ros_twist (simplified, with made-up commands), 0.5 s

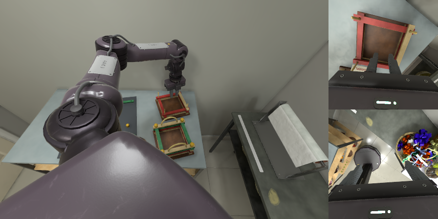R 379 -342 415, 0 0 -100, 0 -100 0, 110. L 512 454 119, 1 0 -100, 96 -28 1, 26. Base. Head 50 52. Camera 104 58 697, 39 47 -79, 77 -64 0

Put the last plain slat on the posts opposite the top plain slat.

right_twist: {linear: {x: 0.000, y: 0.001, z: 0.000}, angular: {x: 0.00, y: 0.00, z: 0.00}}
right_gripper: {position: 0.110}
left_twist: {linear: {x: -0.234, y: 0.074, z: 0.013}, angular: {x: 0.01, y: 0.01, z: 0.55}}
left_gripper: {position: 0.025}
cmd_vel: {linear: {x: 0.000, y: 0.000}, angular: {z: 0.000}}
head: {pan: 0.00, tilt: 0.00}
